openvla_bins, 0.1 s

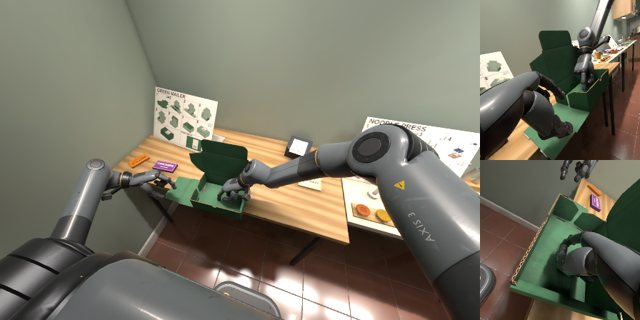R -31 181 699, 7 79 61, -91 -20 37, 0, tips 36 77 94, 29 110 121, 6 40 64, -13 38 60. L -299 127 658, 57 65 49, -71 70 -10, 30, tips 17 -15 124, 26 -78 125, 6 -44 75, -13 -40 67. Head 18 47. Camera 1454, 0 -68 -73

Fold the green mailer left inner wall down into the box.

128 129 129 127 128 128 0 128 128 128 128 128 128 128 128 128 128 128 128 123 130 129 138 124 137 78 128 128 128 128 128 128 128 128 128 128 128 128 128 128
